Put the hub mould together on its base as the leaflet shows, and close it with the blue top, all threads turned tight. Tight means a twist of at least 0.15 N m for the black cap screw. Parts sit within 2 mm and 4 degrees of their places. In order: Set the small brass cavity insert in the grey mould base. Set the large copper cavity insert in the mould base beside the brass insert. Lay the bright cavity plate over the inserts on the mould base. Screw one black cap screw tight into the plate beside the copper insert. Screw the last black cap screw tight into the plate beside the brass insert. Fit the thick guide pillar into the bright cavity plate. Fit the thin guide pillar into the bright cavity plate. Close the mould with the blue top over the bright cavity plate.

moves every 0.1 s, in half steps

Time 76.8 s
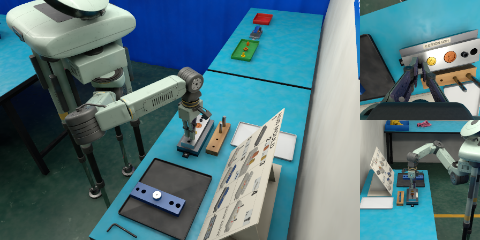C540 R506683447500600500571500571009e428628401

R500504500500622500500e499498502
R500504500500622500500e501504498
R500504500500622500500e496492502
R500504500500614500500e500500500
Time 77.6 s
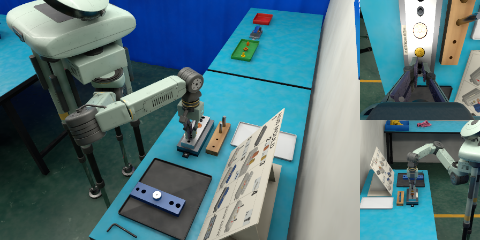C540 R506683447500600500592500461009e428629401

R500504500500502500512
hold
hold
hold
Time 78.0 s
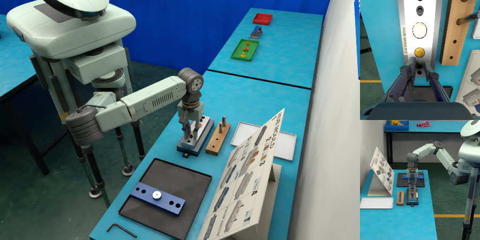C540 R506683447500600500592500460020e428629401

hold
hold
R500498500500474500500
R502498501502426501500
R502498501502392501500
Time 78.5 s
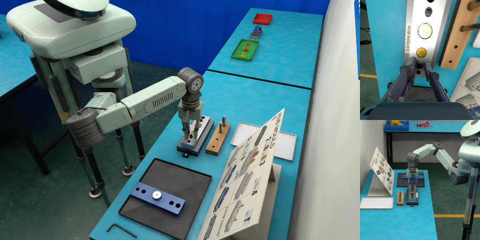C540 R506683447500600500599500483021e429632400

R500500500500382500500
R499500502500380500500e509522493
R499500502500378500500e504508498
R500500500500380500500e500498500
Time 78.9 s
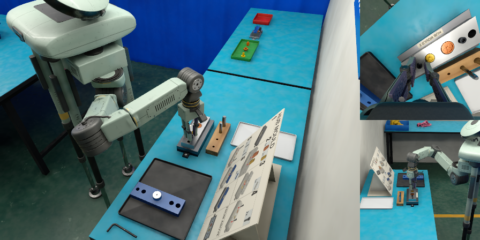C540 R506683447500600500578500563021e431637398

R499500502500378500500e503504499
R499500502500378500500e498502499
R498500499500378500500e493494500
R498500499500380500500e498502499
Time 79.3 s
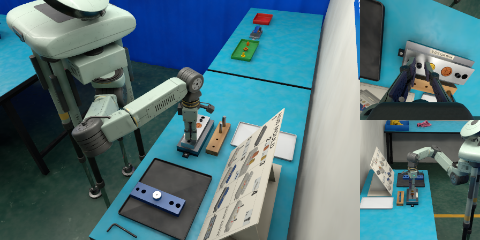C540 R506683447500600500502500600021e431637398

R498500499500378500500e498502499
R500500500500378500500e501506498
R500500500500380500500e497494501
R500500500500378500500e498500499
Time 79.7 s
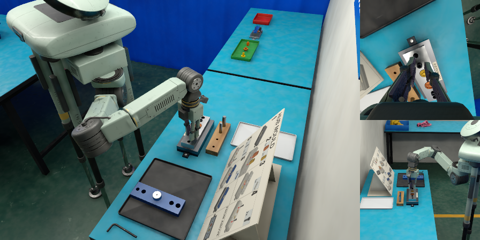C540 R506683447500600500424500565021e431638398

R499500497500378500500e495494501
R501500498502378501500e501506498
R500500500500378500500e500502500
R500500500500378500500e500500500
